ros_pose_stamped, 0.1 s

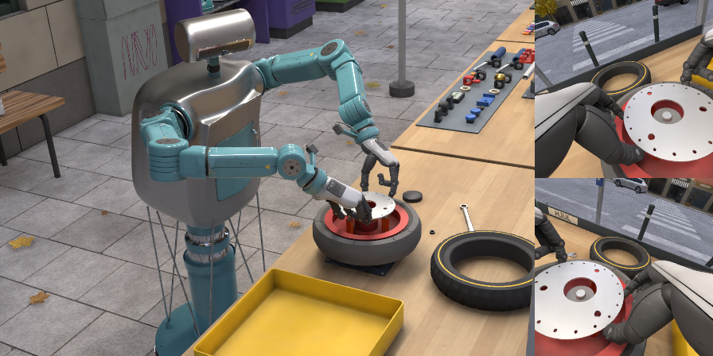R 653 -233 140, 0 42 -91, 100 1 0, 33, tips 15 14 124, 15 80 126, 6 44 74. L 652 -95 140, 0 -42 -91, -100 -1 0, 32, tips 15 -14 125, 15 -80 125, 7 -44 75. Base. Camera 1361 -1620 1020, -51 74 -44, 84 53 -8
right_pose: {position: {x: 0.6528, y: -0.2327, z: 0.1399}, orientation: {x: -0.689, y: -0.693, z: -0.151, w: 0.152}}
right_gripper: {position: 0.0328}
right_thumb: {thumb_x: 0.0149, thumb_y: 0.0140, thumb_z: 0.1241}
right_index: {index_x: 0.0152, index_y: 0.0799, index_z: 0.1256}
right_middle: {middle_x: 0.0061, middle_y: 0.0437, middle_z: 0.0740}
left_pose: {position: {x: 0.6520, y: -0.0945, z: 0.1399}, orientation: {x: 0.692, y: -0.688, z: 0.153, w: 0.153}}
left_gripper: {position: 0.0322}
left_thumb: {thumb_x: 0.0147, thumb_y: -0.0145, thumb_z: 0.1247}
left_index: {index_x: 0.0151, index_y: -0.0798, index_z: 0.1254}
left_middle: {middle_x: 0.0066, middle_y: -0.0436, middle_z: 0.0747}
base: {forward: 0.0000, left: 0.0000, turn_left: 0.000}

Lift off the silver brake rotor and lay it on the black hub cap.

right_pose: {position: {x: 0.6523, y: -0.2305, z: 0.1587}, orientation: {x: -0.688, y: -0.693, z: -0.152, w: 0.153}}
right_gripper: {position: 0.0316}
right_thumb: {thumb_x: 0.0180, thumb_y: 0.0147, thumb_z: 0.1242}
right_index: {index_x: 0.0156, index_y: 0.0794, index_z: 0.1255}
right_middle: {middle_x: 0.0061, middle_y: 0.0432, middle_z: 0.0742}
left_pose: {position: {x: 0.6516, y: -0.0954, z: 0.1584}, orientation: {x: 0.692, y: -0.689, z: 0.154, w: 0.153}}
left_gripper: {position: 0.0306}
left_thumb: {thumb_x: 0.0172, thumb_y: -0.0156, thumb_z: 0.1250}
left_index: {index_x: 0.0151, index_y: -0.0789, index_z: 0.1254}
left_middle: {middle_x: 0.0066, middle_y: -0.0436, middle_z: 0.0748}
base: {forward: 0.0001, left: -0.0002, turn_left: 0.000}
